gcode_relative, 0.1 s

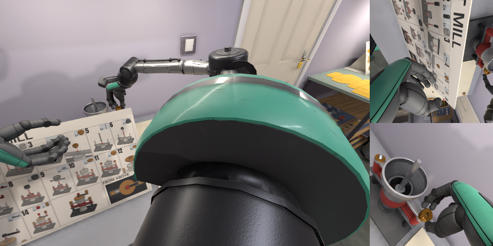R 482 -589 160, 3 0 -100, 94 -33 3, 21, tips 8 27 125, 31 60 126, 11 66 125, -10 42 62, -22 40 56. L 419 -286 283, -27 -95 -17, 1 -18 98, 30, tips 15 -24 124, 21 -69 126, 4 -69 125, -12 -70 122, -28 -72 109. Base. Head -73 38. Camera 44 -83 565, 20 -76 -62, -96 -29 4

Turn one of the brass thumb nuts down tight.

T1 G91 G1 X0.0 Y0.0 Z0.0 A0.0 B0.0 C0.0 S2.9
T1 M100 (thumb) 3.5 0.6 0.9
T1 M100 (middle) -0.2 -2.3 -0.3
T2 G91 G1 X0.0 Y0.0 Z0.0 A0.0 B0.0 C0.0 S29.9
